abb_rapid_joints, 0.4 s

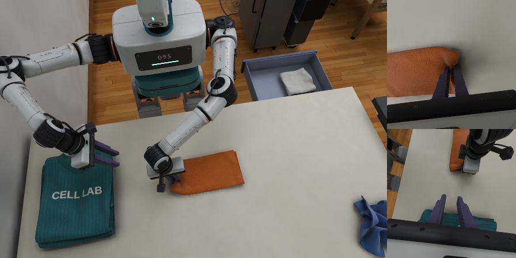R joints 129 57 -119 97 -49 78 -56, 457 -229 991, 1 42 -91, 100 -1 0, 30. L joints 98 -10 -112 54 -74 84 60, 510 -37 817, 0 16 -99, -1 -99 -16, 13. Torso joints 277. Base. Camera 843 -6 1871, -45 7 -89, 18 98 -2
T_ROB_R: MoveAbsJ [128.6,57.5,-119.1,97.0,-49.4,77.7,-56.4], vmax, fine, tool0;
T_ROB_R: g_MoveTo 30.3;
T_ROB_L: MoveAbsJ [97.9,-10.4,-111.9,53.9,-74.0,84.4,60.2], vmax, fine, tool0;
T_ROB_L: g_MoveTo 12.7;
Set_torso [277.5];
Set_base [0.0,0.0,0.0];

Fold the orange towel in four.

T_ROB_R: MoveAbsJ [128.5,57.3,-119.1,96.7,-49.3,77.7,-56.5], vmax, fine, tool0;
T_ROB_L: MoveAbsJ [97.9,-9.4,-112.1,55.5,-74.3,83.5,60.7], vmax, fine, tool0;
T_ROB_L: g_MoveTo 6.7;
